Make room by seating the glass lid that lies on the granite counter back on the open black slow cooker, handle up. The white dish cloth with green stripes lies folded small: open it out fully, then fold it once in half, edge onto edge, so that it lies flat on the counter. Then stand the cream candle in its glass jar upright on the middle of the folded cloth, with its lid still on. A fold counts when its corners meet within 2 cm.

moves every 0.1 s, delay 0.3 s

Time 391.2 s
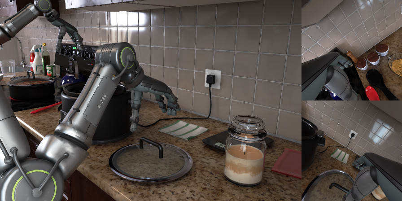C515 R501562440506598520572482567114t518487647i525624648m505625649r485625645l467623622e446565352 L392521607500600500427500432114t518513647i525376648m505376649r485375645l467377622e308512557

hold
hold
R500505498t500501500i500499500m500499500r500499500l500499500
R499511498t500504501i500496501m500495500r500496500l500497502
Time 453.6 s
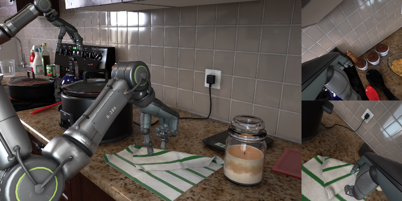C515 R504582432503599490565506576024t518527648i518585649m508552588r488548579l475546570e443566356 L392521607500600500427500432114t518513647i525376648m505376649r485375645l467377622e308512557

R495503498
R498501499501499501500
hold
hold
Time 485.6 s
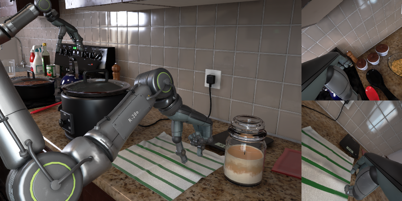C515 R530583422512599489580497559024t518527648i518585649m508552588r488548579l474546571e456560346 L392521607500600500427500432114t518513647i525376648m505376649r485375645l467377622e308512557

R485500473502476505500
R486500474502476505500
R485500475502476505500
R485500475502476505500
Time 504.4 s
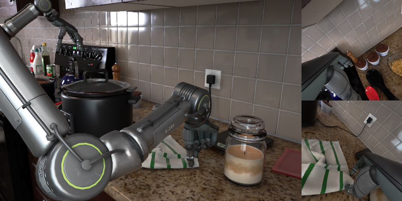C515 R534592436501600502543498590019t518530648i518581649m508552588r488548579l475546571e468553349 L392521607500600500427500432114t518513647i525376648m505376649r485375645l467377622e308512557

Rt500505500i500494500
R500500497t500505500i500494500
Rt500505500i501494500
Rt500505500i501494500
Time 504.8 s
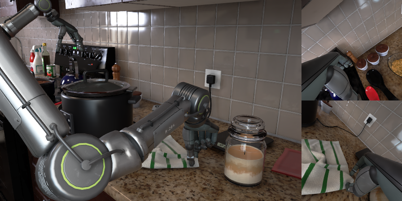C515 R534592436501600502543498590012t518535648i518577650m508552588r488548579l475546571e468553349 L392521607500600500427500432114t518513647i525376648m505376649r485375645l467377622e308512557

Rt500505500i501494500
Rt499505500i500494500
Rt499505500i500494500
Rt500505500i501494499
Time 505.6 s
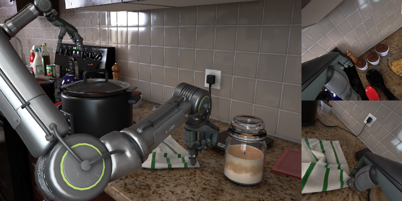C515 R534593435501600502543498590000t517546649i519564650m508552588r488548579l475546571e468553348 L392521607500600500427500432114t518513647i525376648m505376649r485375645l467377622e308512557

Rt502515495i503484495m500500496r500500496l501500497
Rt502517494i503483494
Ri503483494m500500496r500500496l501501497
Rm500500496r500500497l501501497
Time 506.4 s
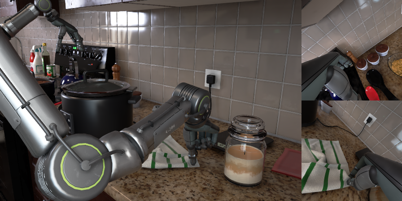C515 R534593435501600502543498590000t518546649i520563650m508552582r489548573l475547566e468553348 L392521607500600500427500432114t518513647i525376648m505376649r485375645l467377622e308512557

R497469529497493501500m500501497r499501497l500501498
R495468539495491502500
R494469547494489502500m500501498r500501498l500501499
R493474547494489502500m500501499r500502498l500501499
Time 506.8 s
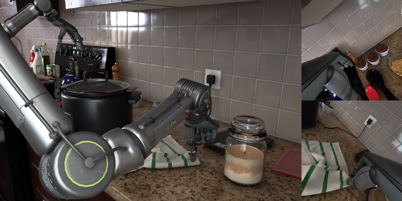C515 R534589438501600501541498591000t518546649i520563650m508552577r489549570l475548563e470552351 L392521607500600500427500432114t518513647i525376648m505376649r485375645l467377622e308512557

R493479542495490502500
R494485530496493502500
hold
R498495506
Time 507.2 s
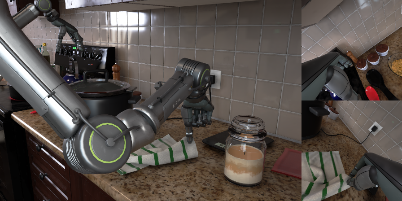C515 R532580451499600495530505595000t518546649i520563650m508553575r488550567l474549561e476549366 L392521607500600500427500432114t518513647i525376648m505376649r485375645l467377622e308512557

hold
hold
hold
R498499510498498500500
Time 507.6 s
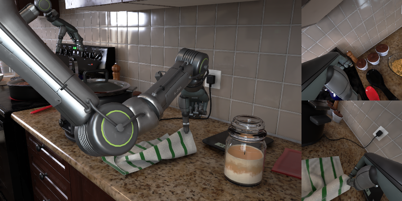C515 R531576459498600492525509597000t518546649i520563650m508554575r488551567l474550561e477547376 L392521607500600500427500432114t518513647i525376648m505376649r485375645l467377622e308511557

R495500521497496500500
R491501536495493501500
R487503545493491501500
R483506549492491501500
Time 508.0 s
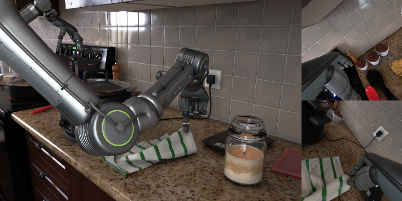C515 R531576459498600491524509597000t518546649i520563650m508554575r488551567l474550561e478547377 L392521607500600500427500432114t518513647i525376648m505376649r485375645l467377622e308511557

R480509547491491501500
R480511539492492501500
R482510530494493500500
R488507518
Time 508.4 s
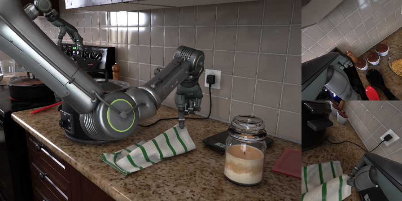C515 R528577472498599484516516597000t518546649i520563650m508554575r488551567l474550561e477544393 L392521607500600500427500432114t518513647i525376648m505376649r485375645l467377622e308512557

hold
hold
hold
hold
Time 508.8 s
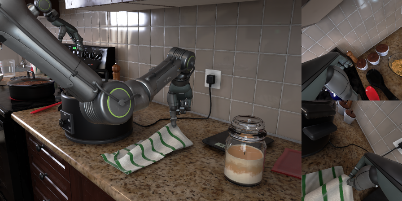C515 R522581483498597476508524597000t518546649i520563650m508554575r488551567l474550561e473541406 L392521607500600500427500432114t518513647i525376648m505376649r485375645l467377622e308511557

hold
R498499501499497500500
R497500502498493500500
R494501505497487500500
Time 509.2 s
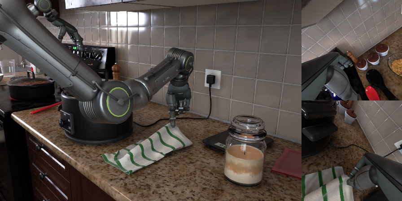C515 R521581484499597476507524597000t518546649i520563650m508554575r488551567l474550561e473541407 L392521607500600500427500432114t518513647i525376648m505376649r485375645l467377622e308511557

R492502507496483500500
R491502509496479500500
R490502510495478500500
R489502510495477499500
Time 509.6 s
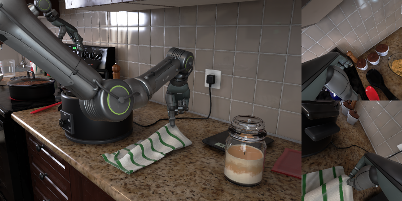C515 R521582485501597474501526597000t518546649i520563650m508554575r488551567l474550561e473539409 L392521607500600500427500432114t518513647i525376648m505376649r485375645l467377622e308511557

R489502510495477499500
R489502509495477498500
R490502508495479498500
R491502506496482498500
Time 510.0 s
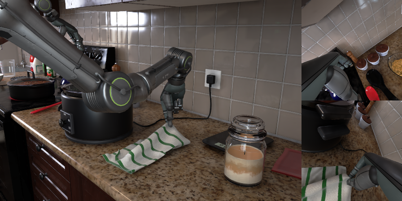C515 R518583488507595470479531593000t518546649i520563650m508554575r488551567l474550561e473535415 L392521607500600500427500432114t518513647i525376648m505376649r485375645l467377622e308511557

R494500504498487499500
R496500502499492500500
hold
R499499499
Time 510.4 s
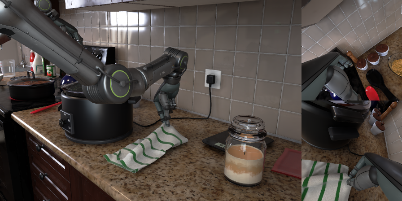C515 R515584492517593468458537583000t518547649i520563650m508554575r488551567l474550561e471532422 L392521607500600500427500432114t518513647i525376648m505376649r485375645l467377622e308511557

hold
hold
hold
hold
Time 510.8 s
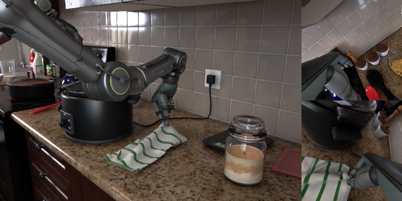C515 R514584492519593468452538580000t518547649i520563650m508554575r488551567l474550561e471531423 L392521607500600500427500432114t518513647i525376648m505376649r485375645l467377622e308511557

hold
R500499497
hold
hold
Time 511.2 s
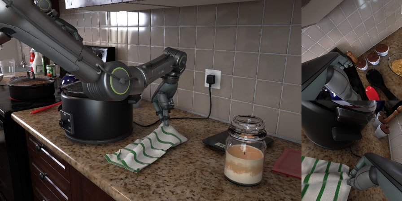C515 R514584492519593468452537580000t518547649i520563650m508554575r488551567l474550561e471531423 L392521607500600500427500432114t518513647i525376648m505376649r485375645l467377622e308511557

hold
R498505499499500499500
R496511500498500499500
R494516501498500498500
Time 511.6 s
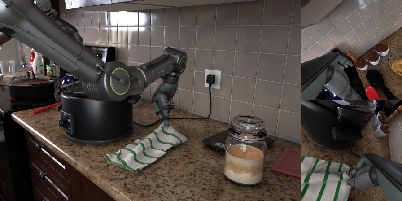C515 R514584492519593468452537580000t518547649i520563650m508554575r488551567l474550561e471531423 L392521607500600500427500432114t518513647i525376648m505376649r485375645l467377622e308511557

R495516501498500498500
R496512500
hold
hold
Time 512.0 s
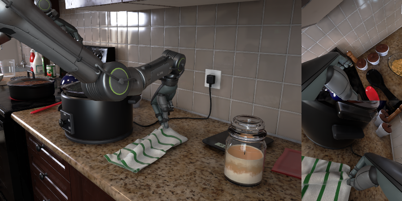C515 R514587492520592466453539579000t518547649i520563650m508554575r488551567l474550561e470531424 L392521607500600500427500432114t518513647i525376648m505376649r485375645l467377622e308511557

R499500498500500500500
hold
hold
hold
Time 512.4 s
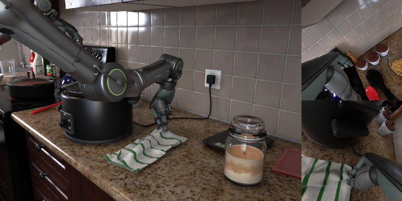C515 R513590493521591465453541578000t518547649i520563650m508554575r488551567l474550561e469531425 L392521607500600500427500432114t518513647i525376648m505376649r485375645l467377622e308511557

Rt501514495i502486495m500500501r500500501l500500501
R500498498t501502498i500499499m500499506r500499502l501498503
Rt500489499i498513500m500498509r500498506l500499505
Rt500485499i498517499m500500508r500498510l501498506
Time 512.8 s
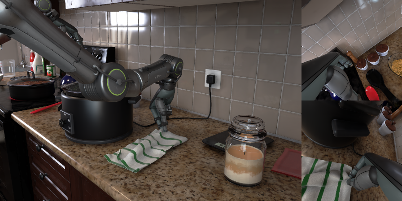C515 R513590493521591465453541578000t518547649i520563650m508554575r488551567l474550561e469531425 L392521607500600500427500432114t518513647i525376648m505376649r485375645l467377622e308511557

Rt500484500i498518499m500500504
Rt500492500i499509499m500500503r500499505l500500502
Ri500503500m500500503r500500502l500500502
Rl500500502
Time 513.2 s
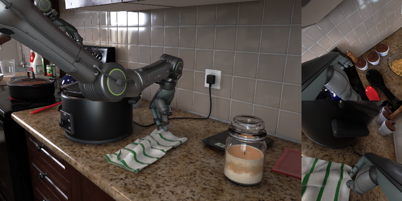C515 R513590493521591465453541578006t518538648i518572649m508552583r488549573l474548566e469531425 L392521607500600500427500432114t518513647i525376648m505376649r485375645l467377622e308511557

Rm500500502
Rl501500502
R499494497
R498484495501499500500l501499501
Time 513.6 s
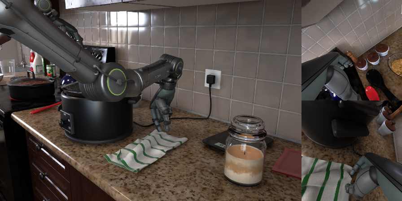C515 R513590493521591465453541578019t518530648i518581649m508552587r488548578l474547569e469531425 L392521607500600500427500432114t518513647i525376648m505376649r485375645l467377622e308511557

R494476487503498501500
R489473475506495502500
R484475464508493504500
R478481453510491505500
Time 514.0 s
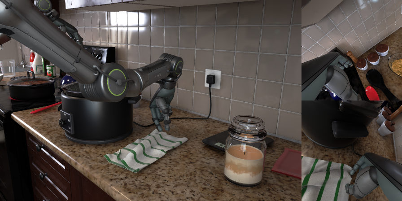C515 R513589492521591465453541578019t518530648i518581649m508552588r488548578l475547571e469532424 L392521607500600500427500432114t518513647i525376648m505376649r485375645l467377622e308511557

R472488445512489506500
R464494442514487507500
R457497442515485507500
R452499445514483508500
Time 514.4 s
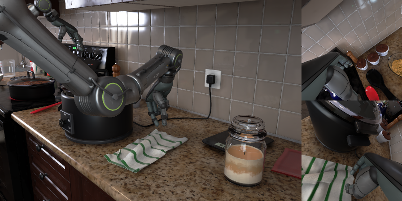C515 R509581484521594475447533578019t518530648i518581649m508552588r488548578l475546571e467541414 L392521607500600500427500432114t518513647i525376648m505376649r485375645l467377622e308511557

R449499448513483509500
R450501451511483509500
R453502454509484509500
R461506461507486508500
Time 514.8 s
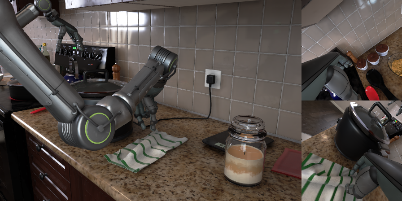C515 R496579467517598494433516573019t518530648i518581649m508552588r488548578l475546571e461554394 L392521607500600500427500432114t518513647i525376648m505376649r485375645l467377622e308511557

R471510470505490506500
R482510481503494504500
R490507490501497503500
hold
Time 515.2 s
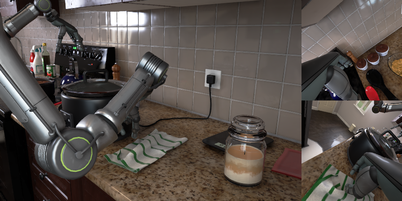C515 R481580453509599508421502561019t518530648i518581649m508552588r488548578l475546571e454561378 L392521607500600500427500432114t518513647i525376648m505376649r485375645l467377622e308512557

hold
hold
hold
R498503497501497499500
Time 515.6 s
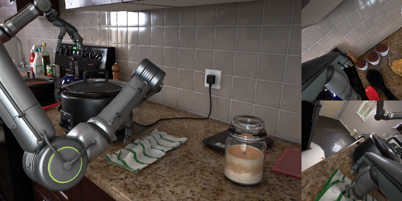C515 R476582449505599510418498557019t518530648i518581649m508552588r488548578l475546571e451563373 L392521607500600500427500432114t518513647i525376648m505376649r485375645l467377622e308512557

R496509497503495498500
R495517497504494498500
R495523497504494498500
R497524497
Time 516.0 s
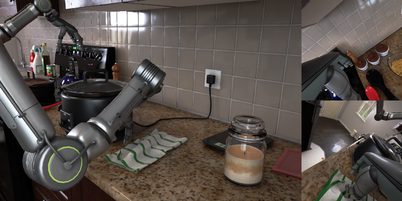C515 R476583449504599510417498556019t518530648i518581649m508552588r488548578l475546571e451563373 L392521607500600500427500432114t518513647i525376648m505376649r485375645l467377622e308512557

R498522497
R499514498
hold
hold
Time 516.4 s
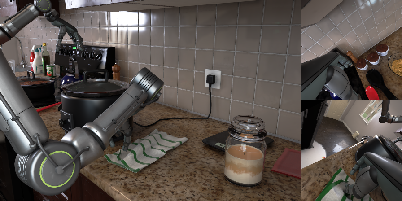C515 R474589449506599514414497550019t518530648i518581649m508552588r488548578l475546571e447564372 L392521607500600500427500432114t518513647i525376648m505376649r485375645l467377622e308512557

hold
hold
R501499498t500503500i500498500
R502499498t500504500i500496500
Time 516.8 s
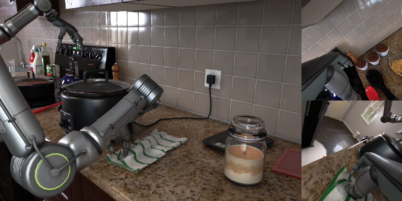C515 R474593449506599515413498550019t518530648i518581649m508552588r488548578l475546571e445565371 L392521607500600500427500432114t518513647i525376648m505376649r485375645l467377622e308512557

Rt500504500
R502499498t500504500i500496500
Rt500504500i500496500
R501500497i500496500
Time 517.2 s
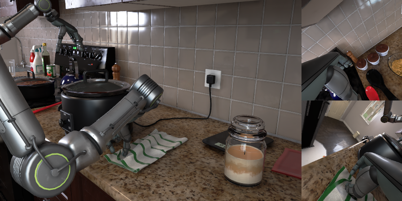C515 R474593448506599515413498550016t518533648i518580649m508552588r488548578l475546571e446565371 L392521607500600500427500432114t518513647i525376648m505376649r485375645l467377622e308512557

R501500497t500503500i500496500
R502500497t500504500i500496500
Ri501496500
R502499498t500504500i501495500
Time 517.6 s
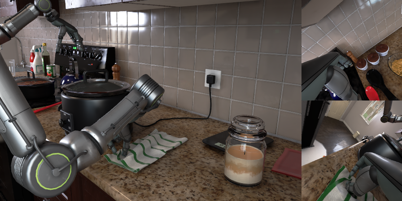C515 R475593448506599515413498550009t518537648i518575649m508552588r488548578l475546571e446565371 L392521607500600500427500432114t518513647i525376648m505376649r485375645l467377622e308512557

Rt500504500i501495500
R501499498t500504500i500495500
Rt500504500i500495500
Rt499504500i500495500
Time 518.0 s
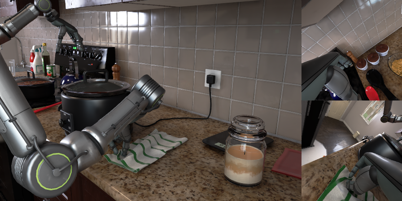C515 R475593448506599515413498550002t518541648i519570649m508552588r488548578l475546571e447565371 L392521607500600500427500432114t518513647i525376648m505376649r485375645l467377622e308512557

Rt500504500i501495500
Rt500504500i501495499
Rt500506500i501494499
Rt500507499i501494498
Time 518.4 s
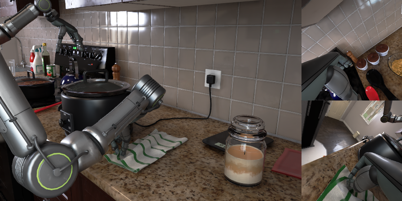C515 R476593448506599515413498550000t518546648i519564650m508552588r488548578l475546571e447565370 L392521607500600500427500432114t518513647i525376648m505376649r485375645l467377622e308512557

Rt500508499i500498499
Rt500510497i501492498
Rt501515495i502488496m500500497r500500497l500501497
R500496497t502519493i503482493m500500496l501500497
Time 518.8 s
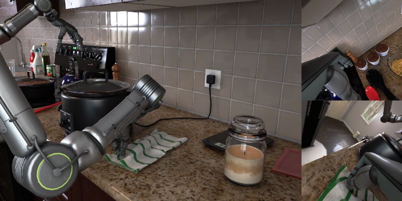C515 R476593448506599515413498550000t518547649i520563650m508552588r488548578l475546571e447565370 L392521607500600500427500432114t518513647i525376648m505376649r485375645l467377622e308512557

R499489495502499498500i503482493r500500496l501500497
R498480491504498495500m500500496r500500497l501501497
R495475486506497492500m500500496r500500497l501500497
R492474482507496489500m500500496r500500497l500500497
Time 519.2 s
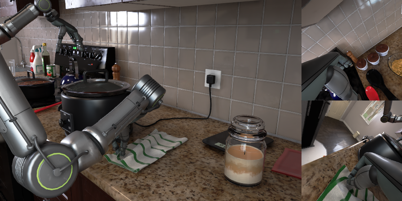C515 R476592448506599515413498550000t518548649i519563650m508552585r488548576l475547569e447565370 L392521607500600500427500432114t518513647i525376648m505376649r485375645l467377622e308512557

R489478480508494487500m500500496r500501497l500500497
R488483480508494487500m500500496r500501497
R490488483506495489500r499501497l500501498
R493492488504496493500m500501497r499501497l500501498
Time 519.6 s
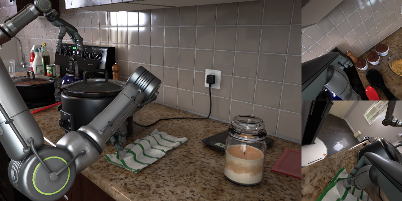C515 R475586445513597520412502547000t518548649i519564650m508552581r489548572l475547565e446565366 L392521607500600500427500432114t518513647i525376648m505376649r485375645l467377622e308512557

hold
Rm500501498r500501498l500501499
Rr500502499l500501499
Rr500502499l500501499
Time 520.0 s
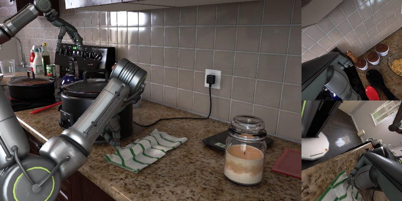C515 R472581440524593529410510543000t518548649i519564650m508553576r488549569l475548562e442567360 L392521607500600500427500432114t518513647i525376648m505376649r485375645l467377622e308512557

hold
R499500498501500499500
R495502499501500497500
R489506500502499493500
